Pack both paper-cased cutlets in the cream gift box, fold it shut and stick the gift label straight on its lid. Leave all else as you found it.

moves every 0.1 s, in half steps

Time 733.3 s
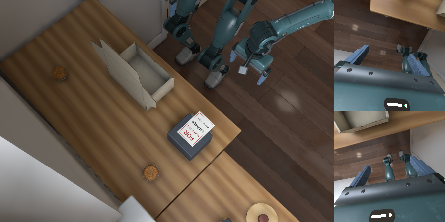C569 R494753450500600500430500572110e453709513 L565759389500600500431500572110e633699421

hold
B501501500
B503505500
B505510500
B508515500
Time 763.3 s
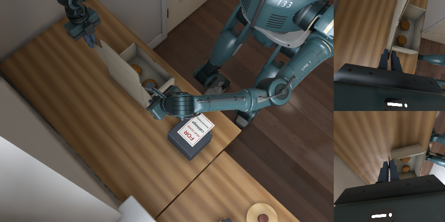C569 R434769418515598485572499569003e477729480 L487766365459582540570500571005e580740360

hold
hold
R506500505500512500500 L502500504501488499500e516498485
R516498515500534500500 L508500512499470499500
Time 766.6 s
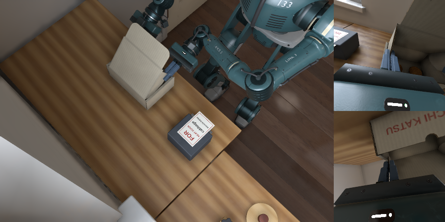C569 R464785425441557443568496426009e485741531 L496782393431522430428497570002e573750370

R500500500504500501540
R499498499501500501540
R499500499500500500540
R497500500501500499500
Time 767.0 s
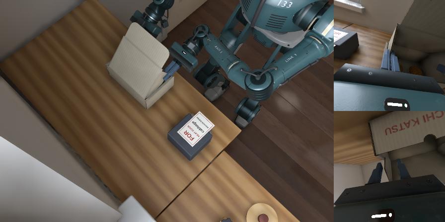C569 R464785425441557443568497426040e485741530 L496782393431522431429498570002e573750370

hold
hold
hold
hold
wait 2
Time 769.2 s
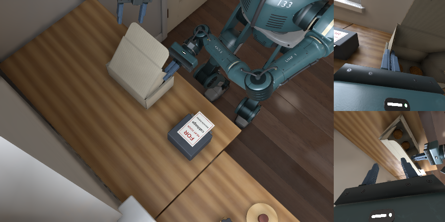C569 R469739422480591463592530526062e478723510 L496782393431522431429498570002e573750371

R557534417536454508500
R560538417536454508500
R554540427530460505500
R539544447522470506500
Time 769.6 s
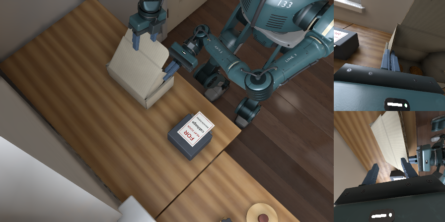C569 R482748404485597483574522563062e477719486 L496782393431522431429498570002e573750371

R525544474513482503500
R521538500
R519536514
R517542517
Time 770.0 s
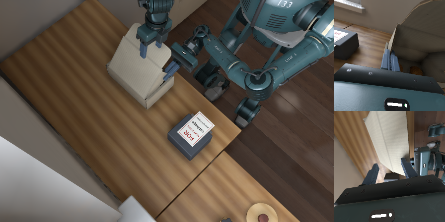C569 R486755404485598486570521568062e477721482 L496782393431521430429498570002e573750371

R513548512e494514522
R509550508
R503548503
R497548497
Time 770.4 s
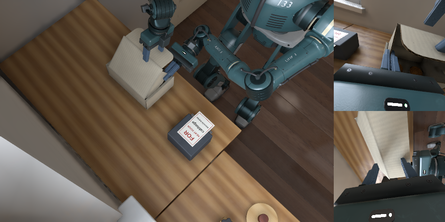C569 R487765405485598486570521568062e477724485 L496782393431521430428498570002e573750371

R494538495
R497522497
hold
hold
hold
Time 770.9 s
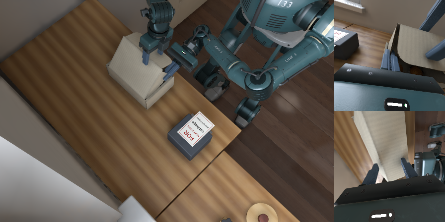C569 R487768404485598486570521568062e476726485 L496782393431521430428498570002e573750371

L500498500500500500516
hold
hold
hold
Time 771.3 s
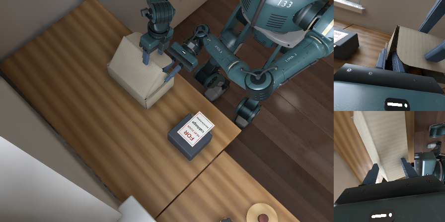C569 R487768405485598486570520568062e476726485 L496781393431521430428498570018e573750371

hold
hold
L507500507
L518496519
L527492527
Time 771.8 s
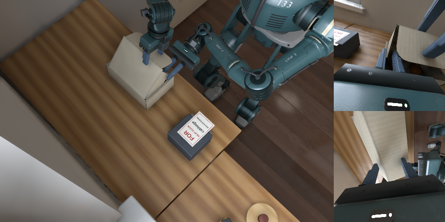C569 R487768405485598486570520568062e476726485 L498781395431521430428498570018e573751371

L531490528
L532494518501506496500
L531500501508518488500e526480459
L518508471513530479500
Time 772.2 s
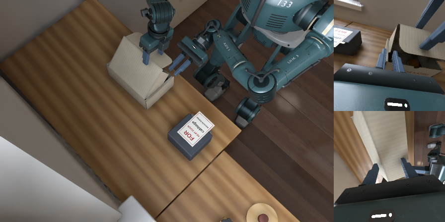C569 R487768405485598486570520568062e476726485 L505780397427527437435499576018e575749368

L498518439515538474500
L491518438514534478500
L494510465508518488500
L498502493503506497500
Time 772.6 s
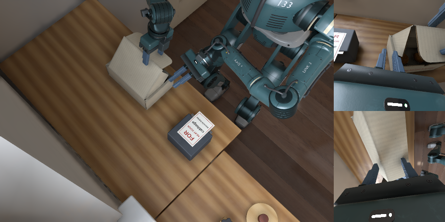C569 R487768404485598486570520568062e476727485 L504782388421541454450500587018e588744353

hold
hold
L486510501500498500500
L475520502500496500500
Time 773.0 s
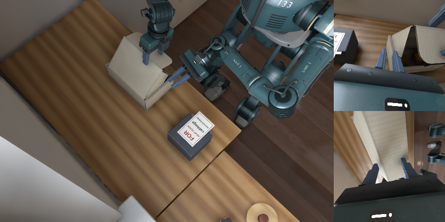C569 R487768405485598486571521568062e476727485 L502783388421541454449500586018e588745353

L479526503
R497504500 L492526501500498500500e492510509
R498508506500498500500 L500524500e496506504
R495516512500496500500 L501524499
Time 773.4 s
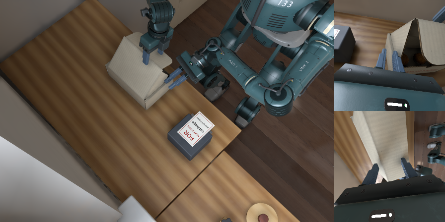C569 R487769405485598486570520569062e476726485 L500787389421539452448499586018e586747356

R487526502500496500500 L501526499
R481530488
R478530480497500503500
R478528480495500506500
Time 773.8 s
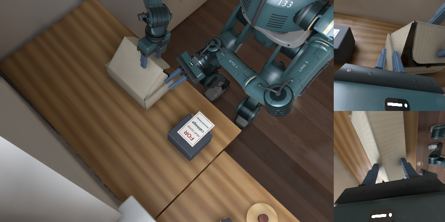C569 R485773404485598485569521569063e476729486 L500787389421538452448499585018e586748356

R476526482495500506500
R478524483495500506500
R485516487
hold
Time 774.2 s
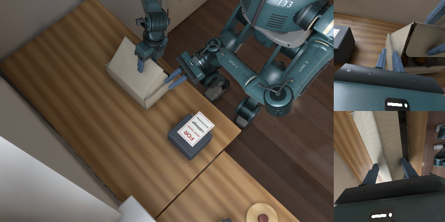C569 R482777401482597482568525569063e476731485 L500787389420537452448499585018e586748356

R496504496
hold
R497506497
R500514500495500503500
R504524501491500508500
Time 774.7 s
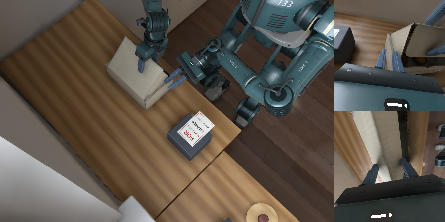C569 R482779402480596480568528568063e476732486 L500787389420537452448498585018e586748356

R504526504492500509497
R504526504495500506509
R506526505497500503500
R507526507501500499500
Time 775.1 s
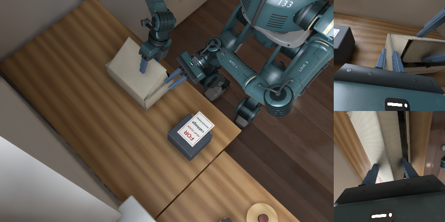C569 R483782403475594475566535566063e475734489 L500787389420537452448499585018e586748356

R510526509513500485500
R512522511527500473500 L501522499
R510520509533500465500 L504506498
R507520507535500464500 L510488498
